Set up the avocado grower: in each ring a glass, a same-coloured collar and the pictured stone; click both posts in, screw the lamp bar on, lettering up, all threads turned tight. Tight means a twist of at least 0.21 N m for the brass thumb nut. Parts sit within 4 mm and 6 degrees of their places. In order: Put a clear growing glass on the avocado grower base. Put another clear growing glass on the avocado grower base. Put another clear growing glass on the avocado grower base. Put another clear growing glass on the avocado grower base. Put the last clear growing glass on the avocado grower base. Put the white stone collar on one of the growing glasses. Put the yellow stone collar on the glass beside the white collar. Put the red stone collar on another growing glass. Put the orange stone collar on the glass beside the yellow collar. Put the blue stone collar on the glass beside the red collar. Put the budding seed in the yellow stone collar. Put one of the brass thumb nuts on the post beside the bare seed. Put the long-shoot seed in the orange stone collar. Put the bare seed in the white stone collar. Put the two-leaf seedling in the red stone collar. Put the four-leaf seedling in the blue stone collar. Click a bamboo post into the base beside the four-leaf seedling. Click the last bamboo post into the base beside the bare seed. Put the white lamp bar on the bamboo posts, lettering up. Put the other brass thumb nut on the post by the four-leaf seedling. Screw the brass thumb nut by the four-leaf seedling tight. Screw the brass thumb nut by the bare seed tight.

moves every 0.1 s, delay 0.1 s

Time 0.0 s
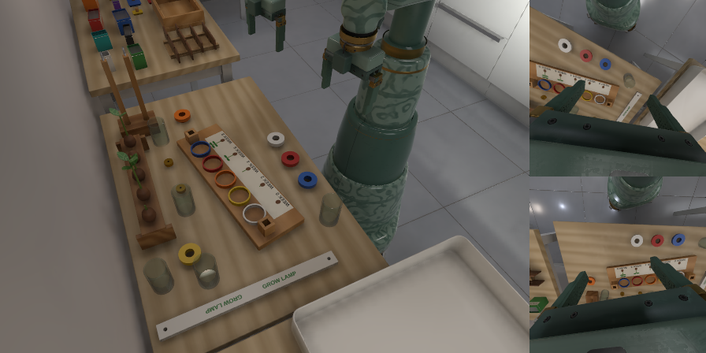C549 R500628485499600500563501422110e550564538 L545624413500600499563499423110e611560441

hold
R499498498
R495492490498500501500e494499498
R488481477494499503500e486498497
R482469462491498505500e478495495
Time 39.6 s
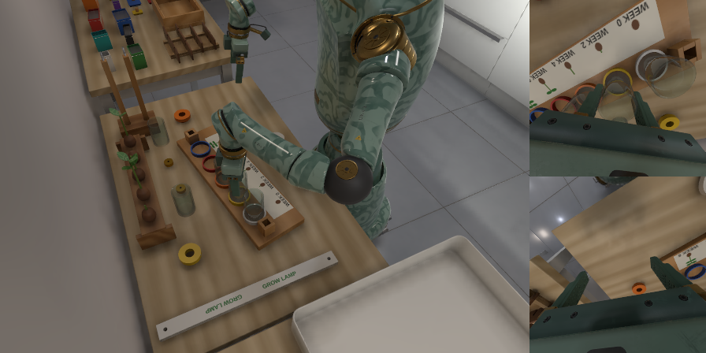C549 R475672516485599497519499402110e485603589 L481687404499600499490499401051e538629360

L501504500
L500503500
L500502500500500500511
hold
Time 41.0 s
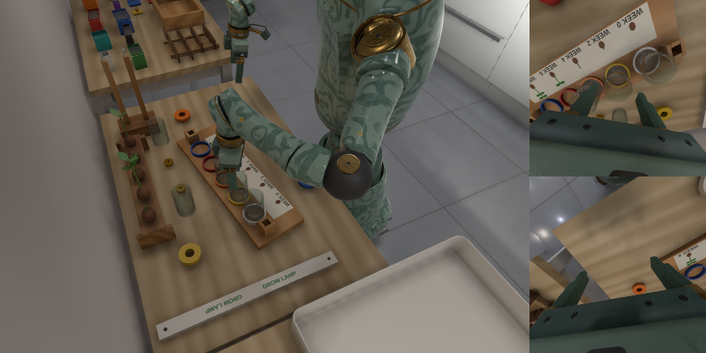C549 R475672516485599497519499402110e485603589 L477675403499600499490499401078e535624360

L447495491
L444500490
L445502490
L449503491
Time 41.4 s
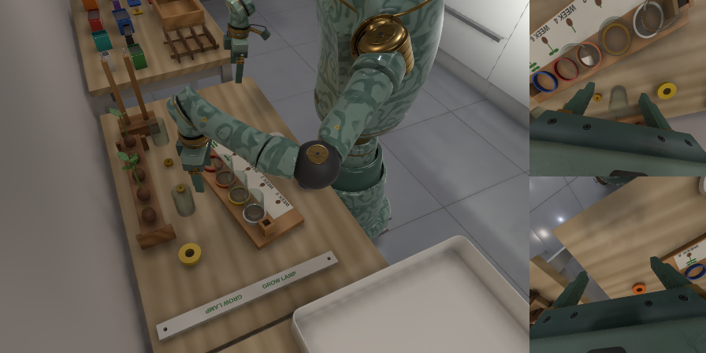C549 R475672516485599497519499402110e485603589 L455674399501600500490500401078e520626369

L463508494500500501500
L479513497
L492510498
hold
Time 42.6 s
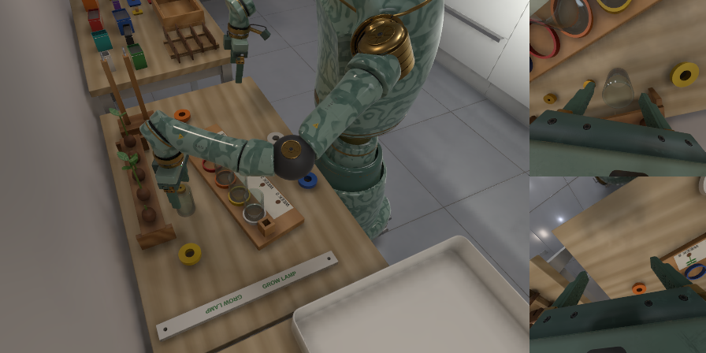C549 R475672516485599497519499402110e485603589 L444690398500600500490500401078e514634378

L500515500
L500509500
L500504500
hold
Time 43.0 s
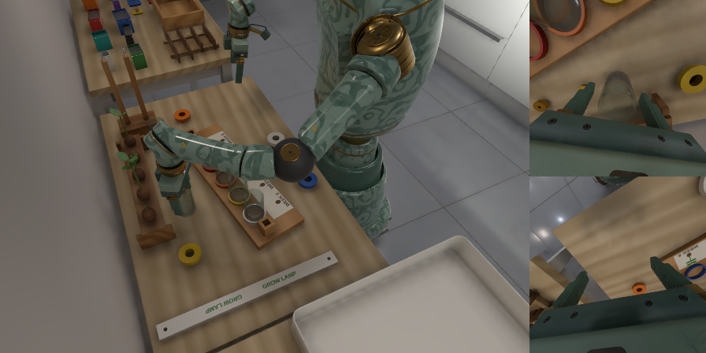C549 R475672516485599497519499402110e485603589 L444694397500600500490500401078e514636379

hold
L501499500500500500460
L501499500500500500460
L501499500500500500460
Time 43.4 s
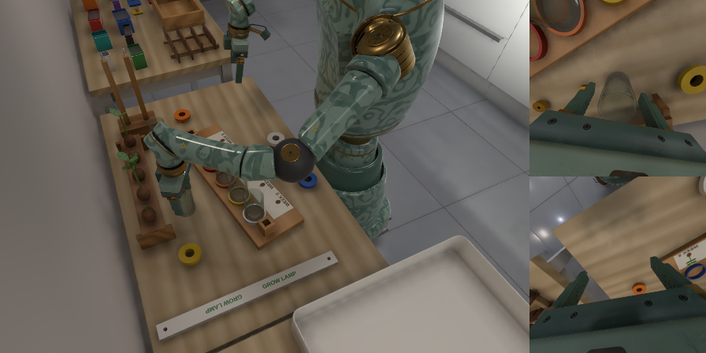C549 R475672516485599497519499402110e485603589 L444694397500600500490500401051e514636379

L500499500500500500460
L500498500500500500490
L500491500500500500490
L502484502500500500490
L507481514
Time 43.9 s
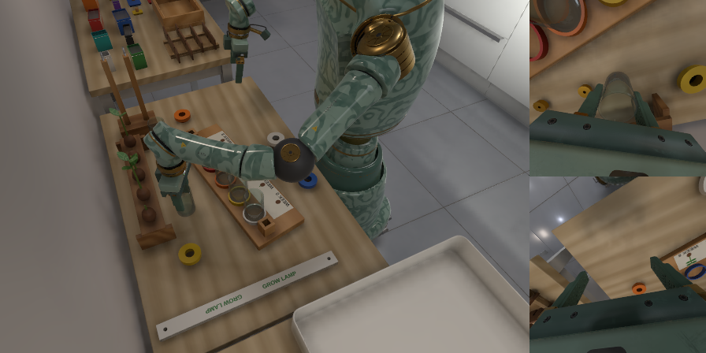C549 R475672516485599497519499402110e485603589 L444691398500600500490500401051e514635378

L512482528
L516485539
L519487544500500500500
L521489547
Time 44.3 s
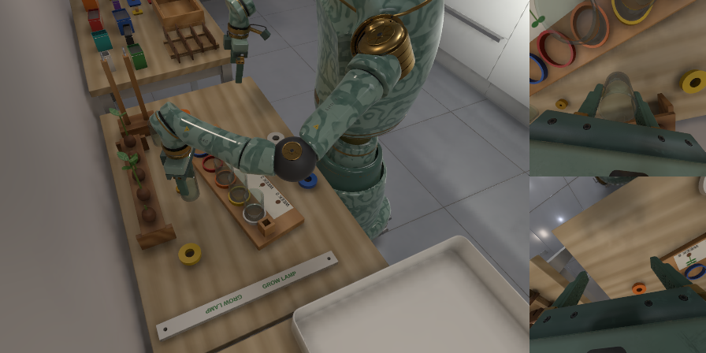C549 R475672516485599497519499402110e485603589 L449686410499600500490500401051e514633377

L521489547
L520490546
L518492542
L513500529
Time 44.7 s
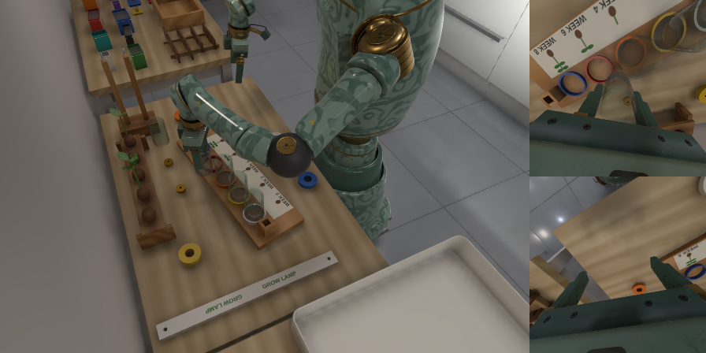C549 R475672516485599497519499402110e485603589 L457682429499600500490500401051e510631381

L507507516
L502507506
L501503502
hold
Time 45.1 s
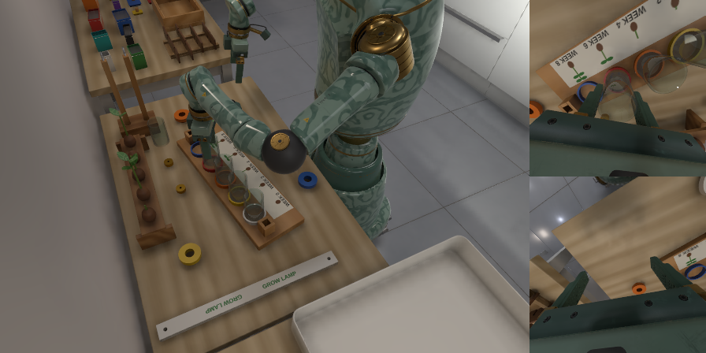C549 R475672516485599497519499402110e485603589 L460684435500600500490500401051e509633382

hold
hold
L500501500
L500504500
L501505500
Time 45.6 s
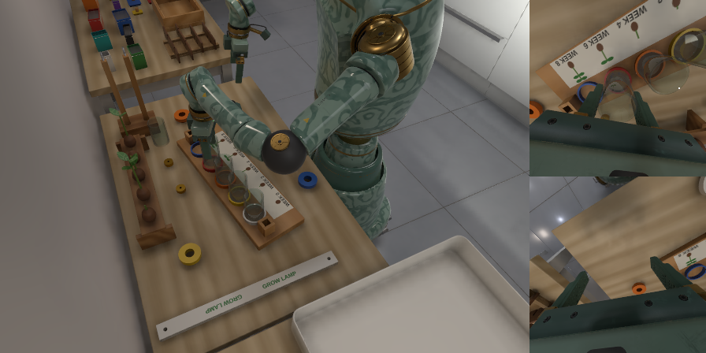C549 R475672516485599497519499402110e485603589 L460684435500600500490500401051e510633382

L501505500
L500504500
L500504500e501507502
L500504500
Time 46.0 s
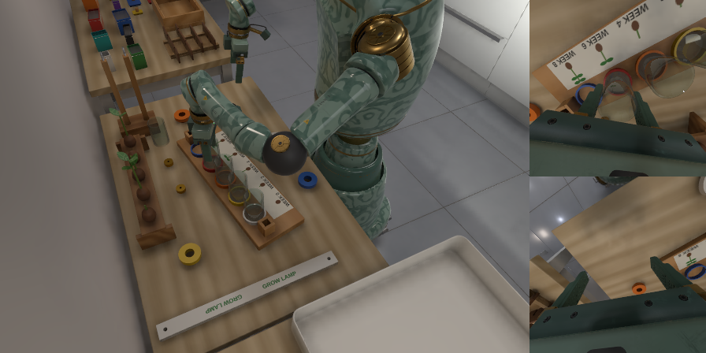C549 R475672516485599497519499402110e485603589 L460687435500600500490500401051e510635383

L501504500
L501503500
L501503500500500500511
hold
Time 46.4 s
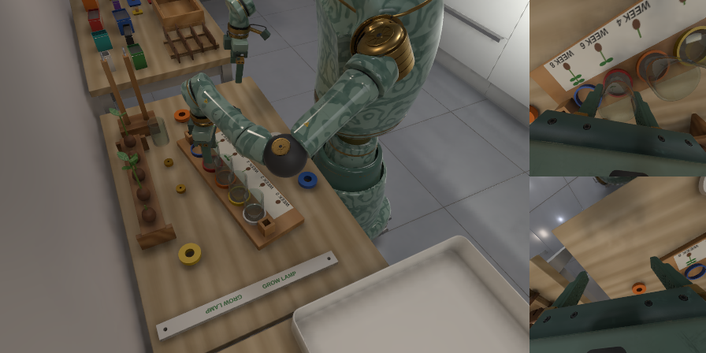C549 R475672516485599497519499402110e485603589 L460689435499600500490500401051e510637383

hold
hold
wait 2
L500492500
L500482500
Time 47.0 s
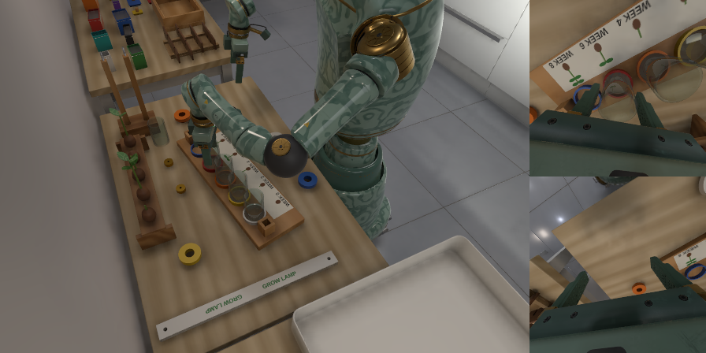C549 R475672516485599497519499402110e485603589 L460687435500600500490500401062e510636383

L501472500
L499468502500500501500
L489472509501500505500
L478480518501500510500
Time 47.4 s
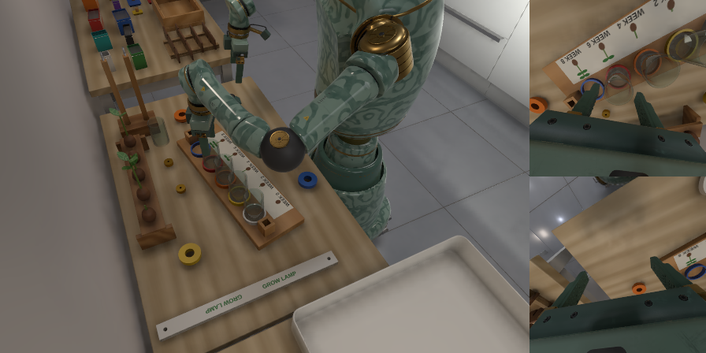C549 R475672516485599497519499402110e485603589 L457675437494600501490500401062e508630382

L470491525501500514500
L466500529502500516500
L463504531502500518500
L462504531502500519500
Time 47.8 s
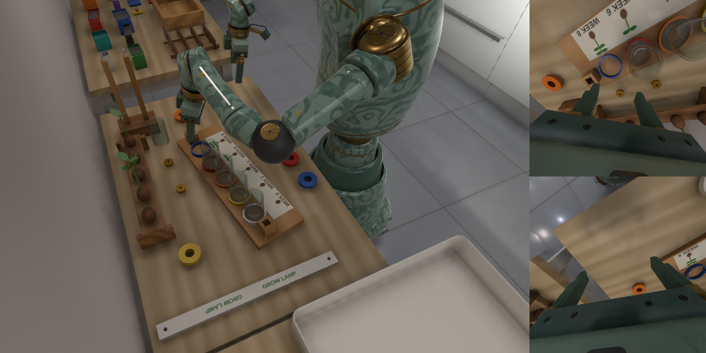C549 R475672516485599497519499402110e485603589 L442675449472596503490500401062e503633391

L463504532502500519500
L463504531502500519500
L464504530502500518500
L467505527502501516500
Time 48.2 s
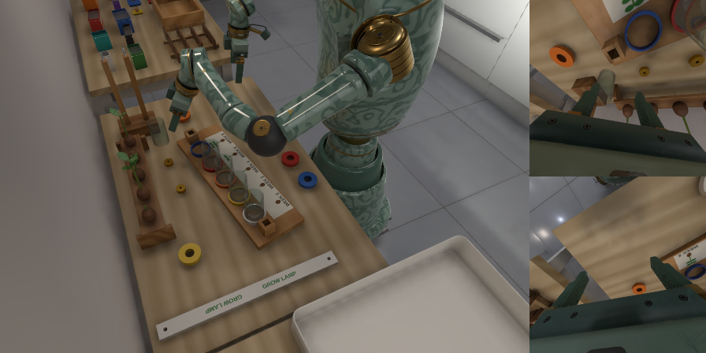C549 R475672516485599497519499402110e485603589 L427677462450586505490500400062e500639402

L476508519501501511500
L484509509501500507500
L492506503
hold
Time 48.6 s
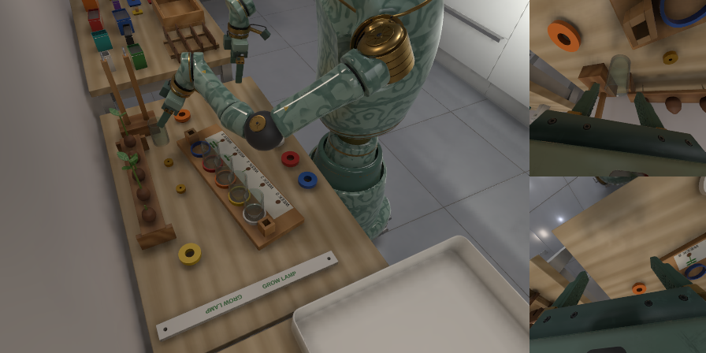C549 R475672516485599497519499402110e485603589 L421680465443582506490501401062e499641408

hold
hold
L497506500
L492512501
L487519502
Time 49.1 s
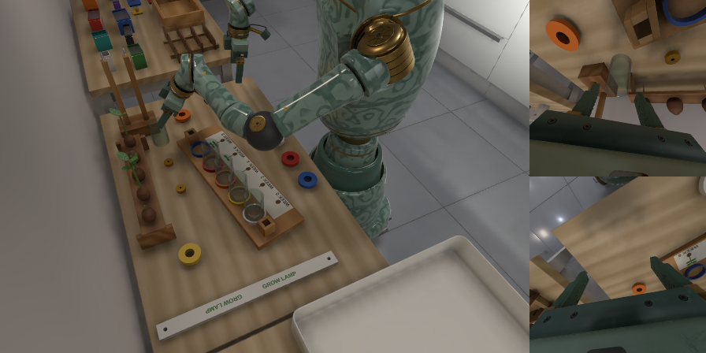C549 R475672516485599497519499402110e485603589 L420681465443582506490500401062e499642409

L484523502
L485523501
L487518501
L491512501
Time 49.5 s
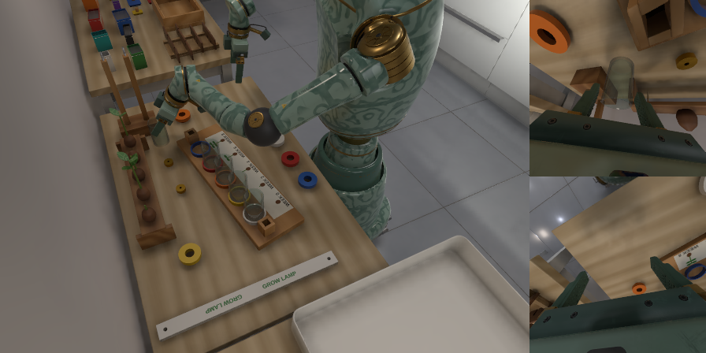C549 R475672516485599497519499402110e485603589 L413691466443582506490500401062e498643415

L495507501
hold
L500500500
hold
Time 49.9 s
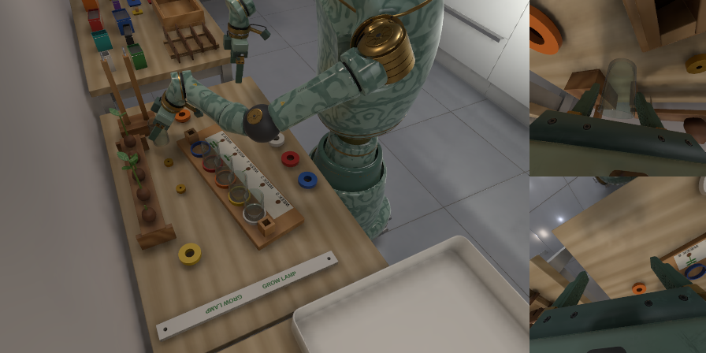C549 R475672516485599497519499402110e485603589 L411694466443582506490500401062e498644417

L500500500500500500460
L501499500500500500460
L501499500500500500460
L500499500500500500490
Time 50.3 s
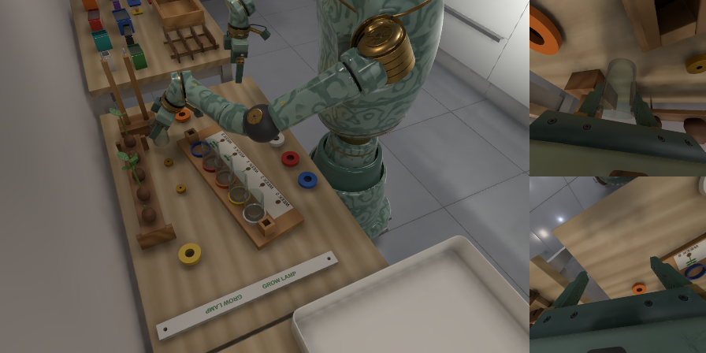C549 R475672516485599497519499402110e485603589 L411694466443582506490500401051e498644417

L501494500500500500490
L502485499500501500490
L509478491500504500500
L521476479500509500500
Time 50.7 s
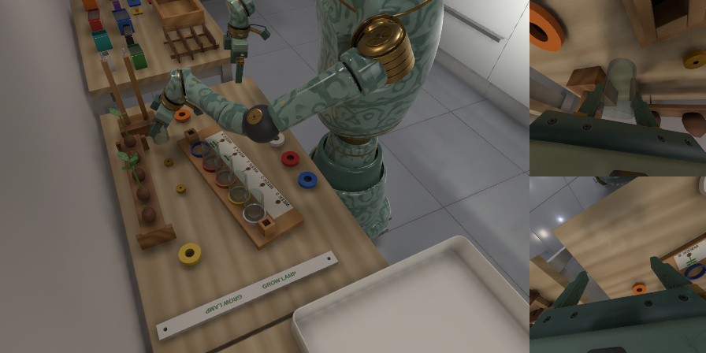C549 R475672516485599496519499402110e485603589 L414687464443582508486500401051e498643413

L532478469500514500500
L538481464500516500500
L541484467500518500500e528492443
L544487473500519499500e530489449
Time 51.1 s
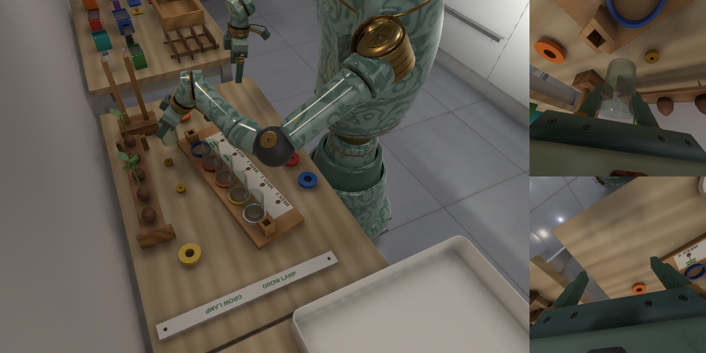C549 R475672516486599496519499402110e485603589 L427680452445581520466500406051e508641390

L546491485500519499500e528491459
L546498501500519500500
L537506511500515500500
L521513510500508499500
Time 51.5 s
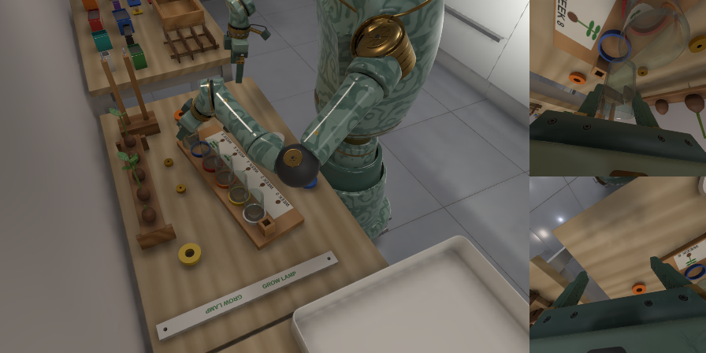C549 R475672516485599497519499402110e485603589 L445679450451581532444499417051e518640378

L509513506500504499500
L503507503
hold
hold
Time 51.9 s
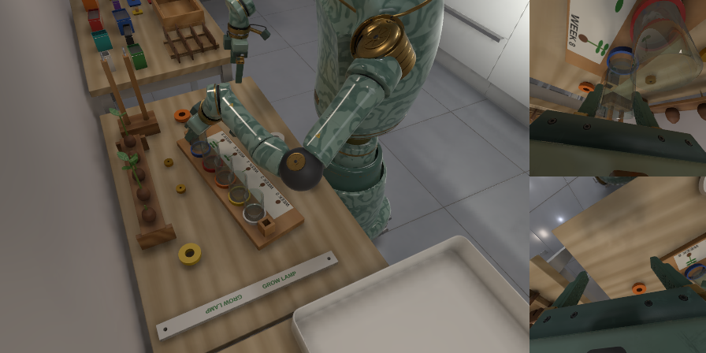C549 R475672516485599497519499402110e485603589 L447683452453582534441500419051e519642378

hold
L500501499
L500503499
L501504500
L501504500
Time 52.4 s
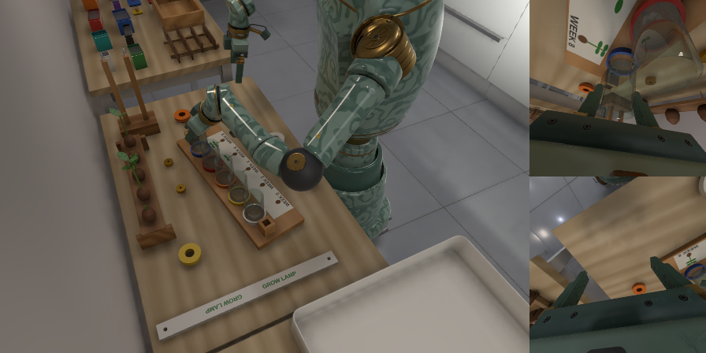C549 R475672516485599497519499402110e485603589 L447684452453582534441500419051e519642378

L501505500
L500505500
L500504500
L501504500
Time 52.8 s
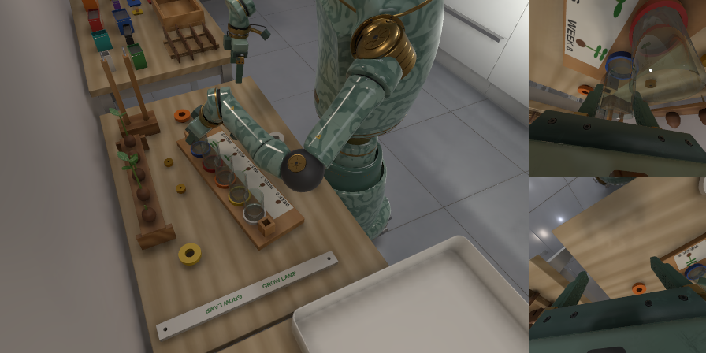C549 R475672516485599497519499402110e485603589 L447686452453582534441500419051e519643378

L501503500
L501503500
L500502500500500500511
hold
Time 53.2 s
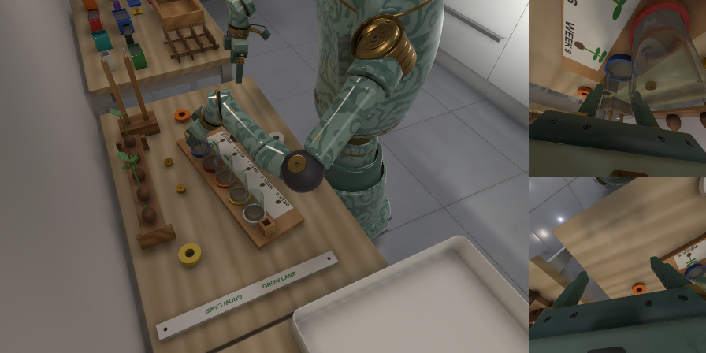C549 R475672516485599497519499402110e485603589 L447688452453582534441500419051e520644379

hold
hold
hold
hold
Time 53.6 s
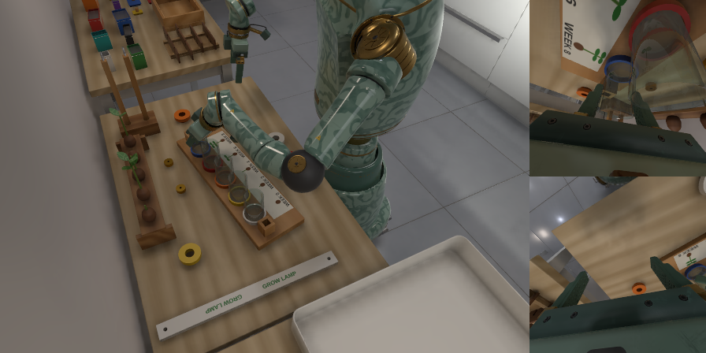C549 R475672516485599497519499402110e485603589 L447688452453582534441500419062e520644379

hold
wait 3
L505492497
L509483493
L514475489
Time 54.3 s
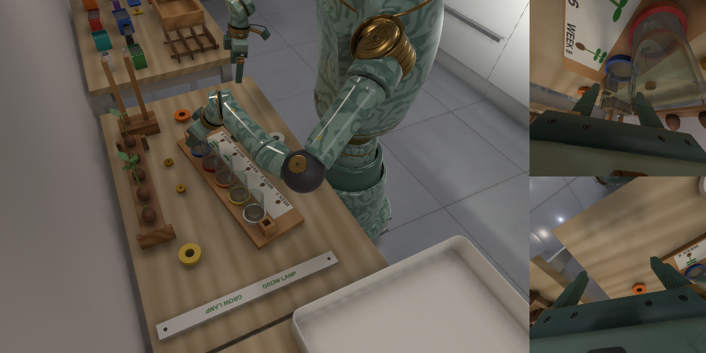C549 R475672516485599497519499402110e485603589 L448685450453582534441500419062e521642377

L519471490500500499517
L530473497497502496500
L542479505493505492500
L550491513491506488500
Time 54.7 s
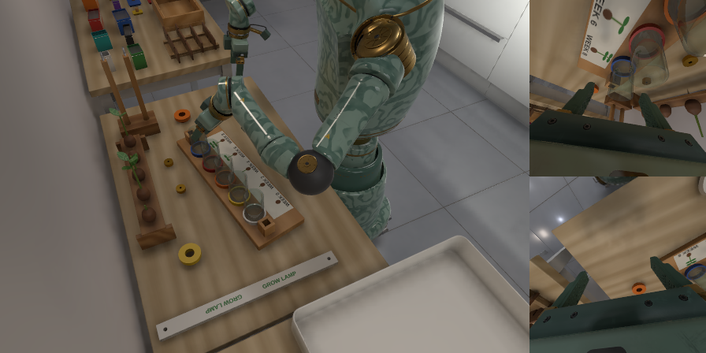C549 R475672516485599497519499402110e485603589 L460674449458585531439499421079e522635371

L554502517489507486500
L555511519488508486500
L555515519488508486500
L555518518487508487500
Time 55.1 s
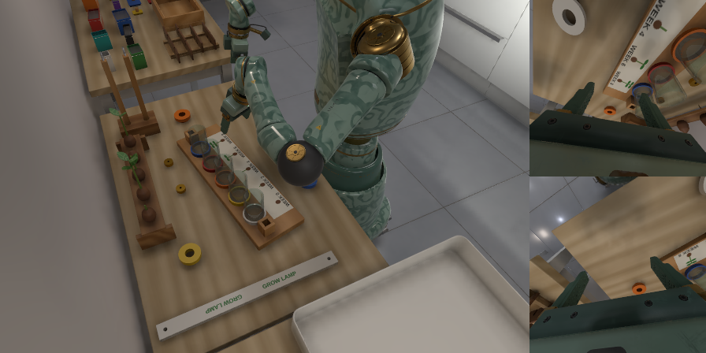C549 R475672516485599497519499402110e485603589 L482678456478595520431500428079e515633376

L554520517487508487500
L552521517487507488500
L547520515488507489500
L533519510492505492500
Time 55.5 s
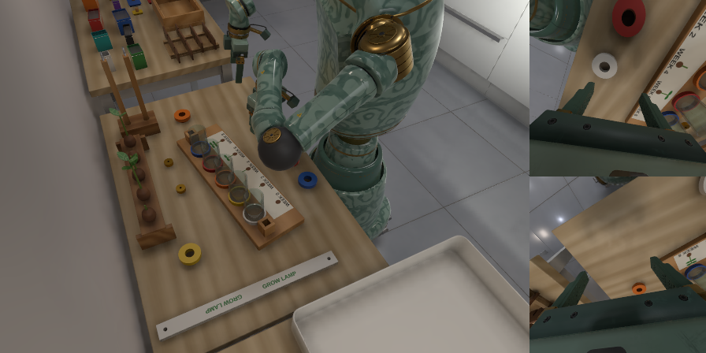C549 R475672516485599497519499402110e485603589 L504686463495600504424499435079e505633388

L517517505496502496500
L507511502
hold
L500500500
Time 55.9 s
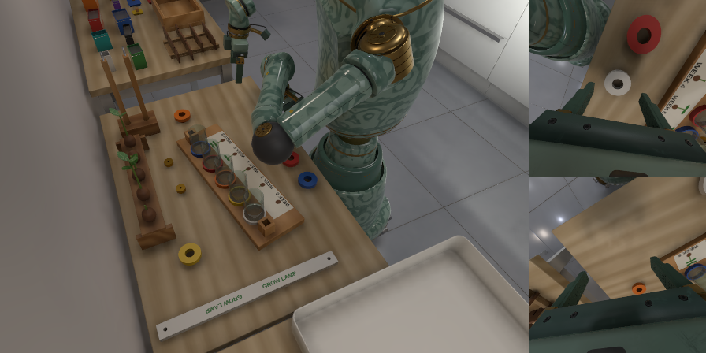C549 R475672516485599497519499402110e485603589 L508691464499600501423500437079e504636392

hold
L500501500
L500508500
L501517500
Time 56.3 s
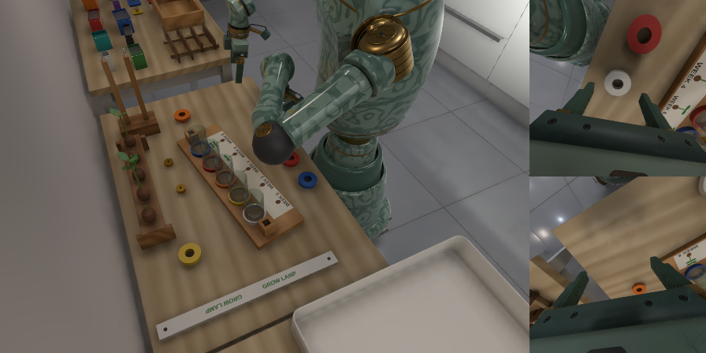C549 R475672516485599497519499402110e485603589 L508692464499600501423500437079e505637392

L501523499e512520500
L501525500500501500500
L500519500
L500512500500500500500
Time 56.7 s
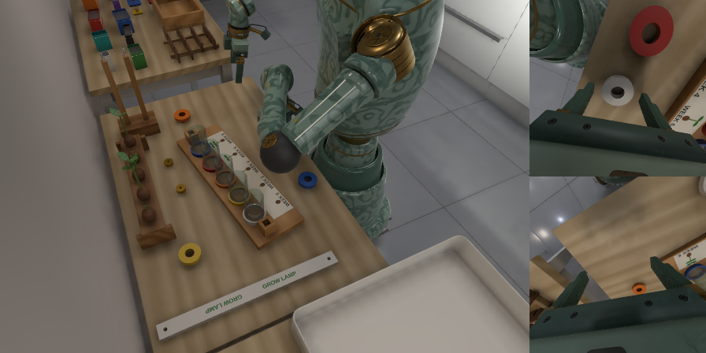C549 R475672516485599497519499402110e485603589 L508702464500600500422500437079e509644392

hold
hold
hold
L500500500500500500460
L500500500500500500460
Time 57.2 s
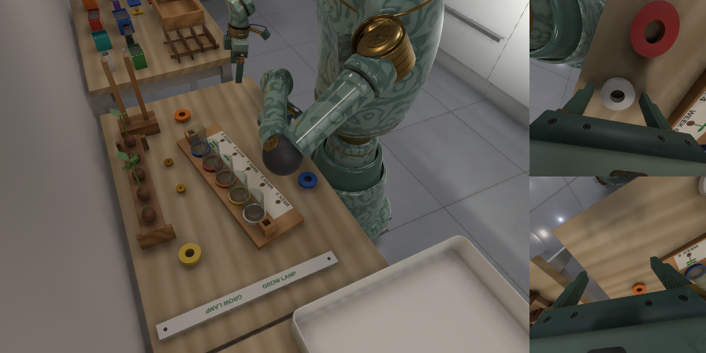C549 R475672516485599497519499402110e485603589 L508703464499600500422500437079e509645392

L501499500500500500460
L501499500500500500490
L500495500500500500490
L500486498500501500490
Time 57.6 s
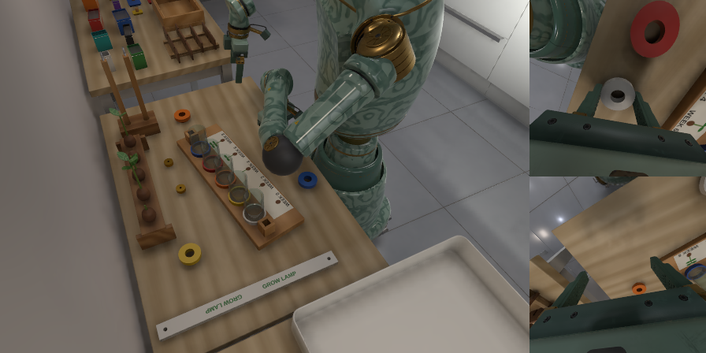C549 R475672516485599497519499402110e485603589 L508703464500600500422500437054e509645392

L498478489500504501500
L495474473501508501500
L491473459502512501500
L490475453502515501500
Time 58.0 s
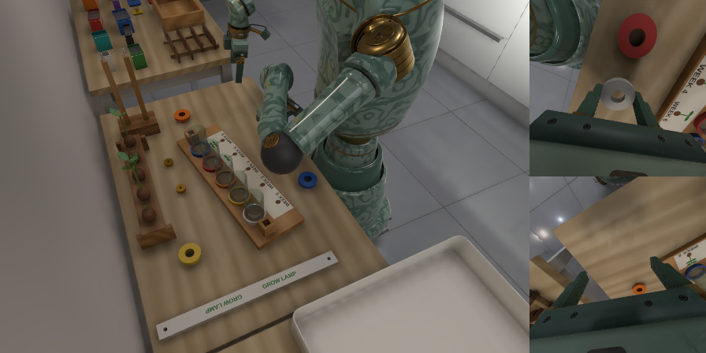C549 R475672516485599496519499402110e485603589 L506694457498600502418500443054e512636381

L490477451502516501500
L489477451502515501500
L489476450502515501500
L490477450502516501500
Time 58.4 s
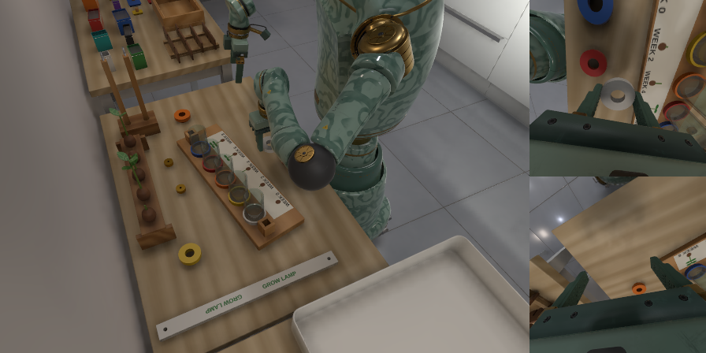C549 R475672516485599496519499402110e485603589 L502684436497600506407500463054e529625363

L490479450502516501500
L489480449502516501500
L489482448502516500500
L489485448503516500500
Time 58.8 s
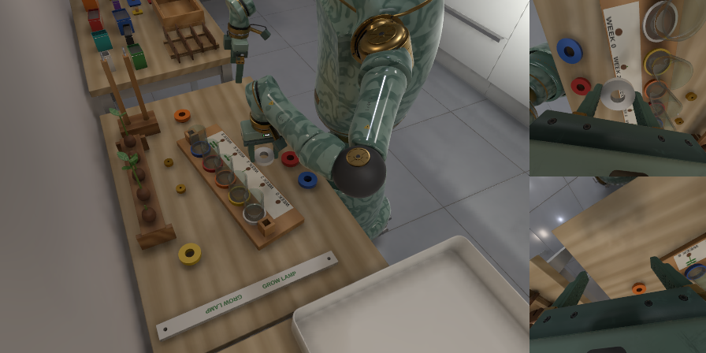C549 R475672516485599496519499402110e485603589 L497675415498600509401499485054e547616354

L490489448502515500500
L490492449502514501500
L492499459501511501500
L495508475501507500500
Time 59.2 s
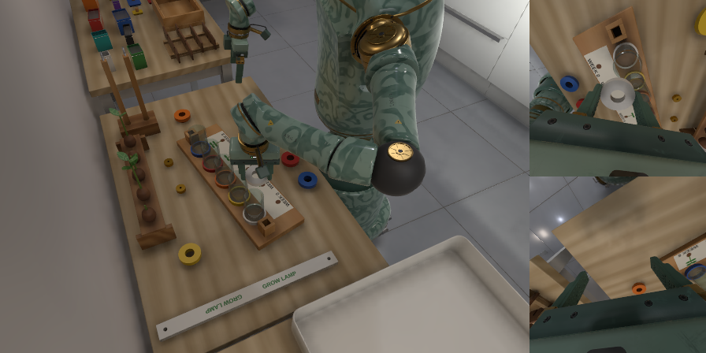C549 R475672516485599497519499402110e485603589 L493671393500599513400499506054e557612352

L498511489
hold
hold
hold
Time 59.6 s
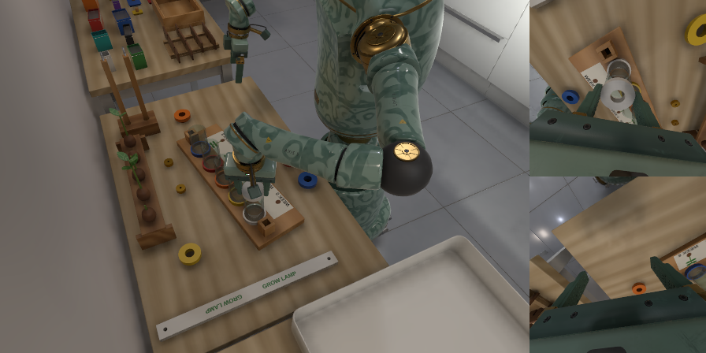C549 R475672516485599497519499402110e485603589 L492674388501599514401500510054e557612352

L500500500
hold
L500502500
L500503501
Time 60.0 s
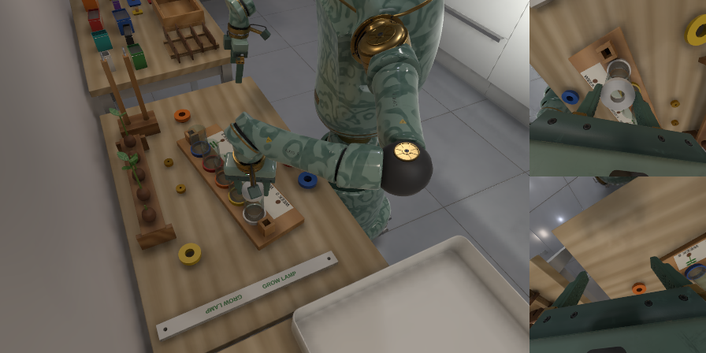C549 R475672516485599497519499402110e485603589 L492674388501599513401500510054e557612352

L500504501
L500504500
L501504499
L501504499499501500500
